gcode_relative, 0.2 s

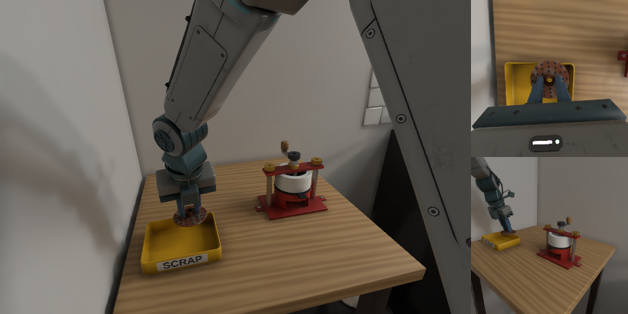R 563 173 79, 34 2 -94, 10 -99 1, 21. Camera 93 159 407, 90 -18 -41, -22 -98 -4

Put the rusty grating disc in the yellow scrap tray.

G91 G1 X-17.0 Y16.5 Z-5.6 A0.3 B0.1 C10.6 S10.9
